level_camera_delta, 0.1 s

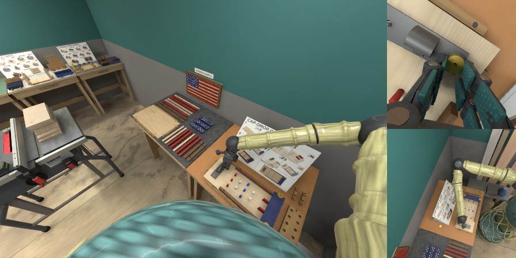R 218 787 427, 0 100 1, 49 -1 87, 24. Base. Camera 1684, 0 72 69, 100 0 0

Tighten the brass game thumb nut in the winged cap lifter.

R498500496500527501515 B500500500
